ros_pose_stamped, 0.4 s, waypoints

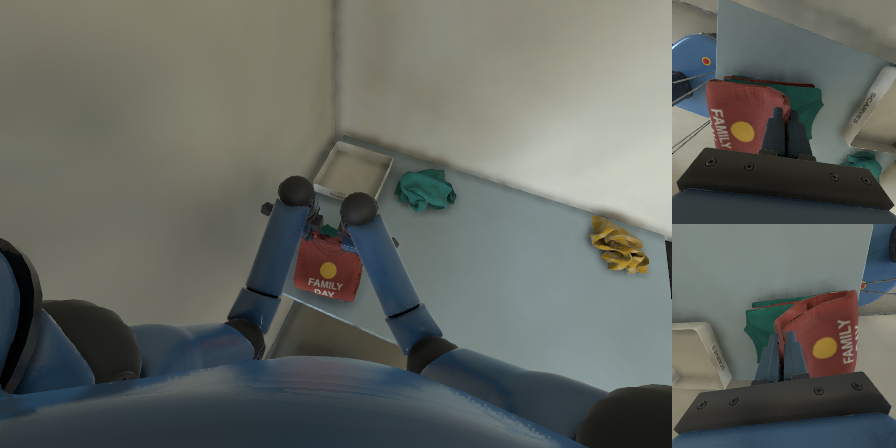R 463 6 191, 10 -2 -99, -98 17 -10, 9. L 488 141 190, 10 -2 -99, 98 -17 10, 8. Base. Head 8 60. Camera 97 9 945, 50 7 -87, 14 -99 0
right_pose: {position: {x: 0.4631, y: 0.0061, z: 0.1908}, orientation: {x: -0.642, y: 0.765, z: -0.039, w: 0.034}}
right_gripper: {position: 0.0088}
left_pose: {position: {x: 0.4876, y: 0.1407, z: 0.1900}, orientation: {x: 0.766, y: 0.641, z: 0.033, w: 0.038}}
left_gripper: {position: 0.0077}
base: {forward: 0.0000, left: 0.0000, turn_left: 0.000}
head: {pan: 0.138, tilt: 1.046}

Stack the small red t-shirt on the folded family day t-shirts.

right_pose: {position: {x: 0.4989, y: -0.0002, z: 0.1496}, orientation: {x: -0.642, y: 0.766, z: 0.025, w: -0.021}}
right_gripper: {position: 0.0063}
left_pose: {position: {x: 0.5232, y: 0.1346, z: 0.1490}, orientation: {x: 0.766, y: 0.642, z: -0.022, w: -0.025}}
left_gripper: {position: 0.0047}
base: {forward: 0.0001, left: 0.0001, turn_left: 0.000}
head: {pan: 0.135, tilt: 1.044}
